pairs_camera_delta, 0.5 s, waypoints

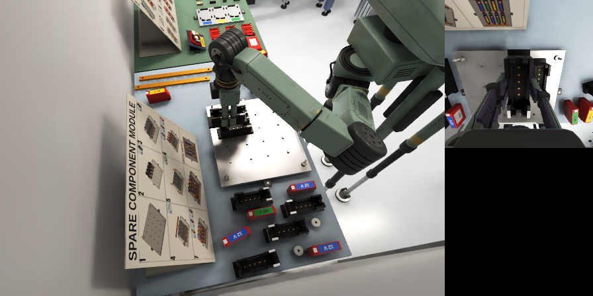R 15 -105 754, 1 49 87, -17 -86 48, 39. Base. Camera 1596, -2 -49 -87

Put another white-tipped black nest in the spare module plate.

position x=+37 y=+62 z=+6 rotation rx=-0.3 ry=+0.3 rz=-0.7 grip=-9 | base forward=+0 left=+0 turn_left=+0.0
